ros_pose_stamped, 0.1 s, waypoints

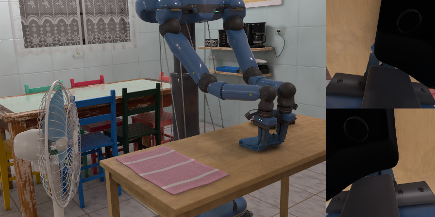R 594 -58 832, -10 0 -99, 99 0 -10, 10. L 594 60 833, -11 0 -99, -99 -1 11, 11. Base. Camera 1695 -1188 1348, -85 48 -22, 50 87 -4
right_pose: {position: {x: 0.5943, y: -0.0584, z: 0.8324}, orientation: {x: -0.704, y: -0.708, z: 0.036, w: 0.037}}
right_gripper: {position: 0.0096}
left_pose: {position: {x: 0.5942, y: 0.0596, z: 0.8331}, orientation: {x: 0.708, y: -0.704, z: -0.040, w: 0.041}}
left_gripper: {position: 0.0108}
base: {forward: 0.0000, left: 0.0000, turn_left: 0.000}

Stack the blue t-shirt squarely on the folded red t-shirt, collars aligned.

right_pose: {position: {x: 0.5806, y: -0.0592, z: 0.8492}, orientation: {x: -0.705, y: -0.709, z: 0.020, w: 0.022}}
right_gripper: {position: 0.0052}
left_pose: {position: {x: 0.5801, y: 0.0584, z: 0.8497}, orientation: {x: 0.709, y: -0.703, z: -0.040, w: 0.040}}
left_gripper: {position: 0.0055}
base: {forward: 0.0001, left: -0.0001, turn_left: -0.001}
